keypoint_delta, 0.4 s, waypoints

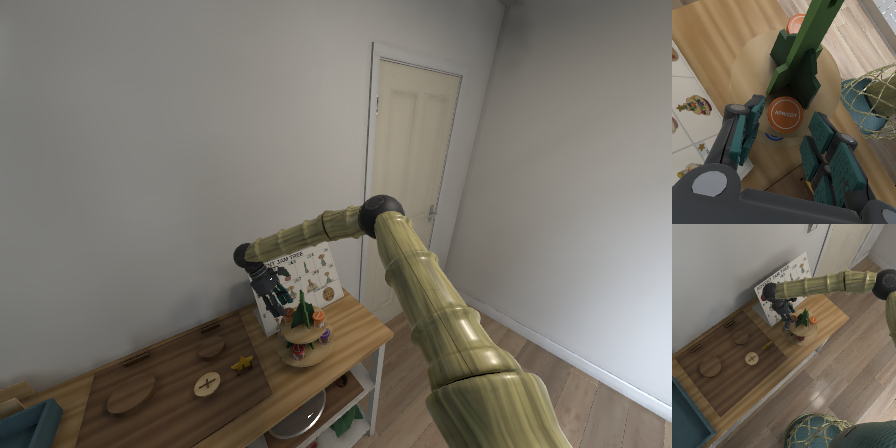R -200 613 639, 46 88 -10, -20 0 -98, 52. Camera 829, 0 40 92, 100 0 0

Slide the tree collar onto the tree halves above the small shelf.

R489458502502499500502499500
